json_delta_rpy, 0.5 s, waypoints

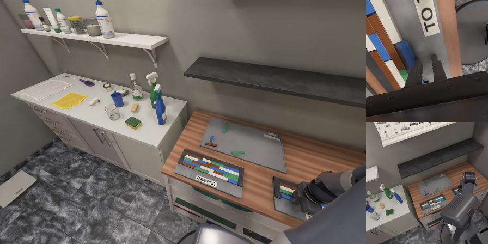R 389 -195 849, 0 0 -100, -100 -2 0, 22. Base. Camera 16 186 1535, 67 29 -68, 40 -92 0

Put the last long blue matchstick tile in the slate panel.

{"arm": {"position": {"x": 5.1, "y": 0.5, "z": 3.2}, "grip": 0.19}, "base": {"forward": 0.0, "left": -0.1, "turn_left": 0.0}}
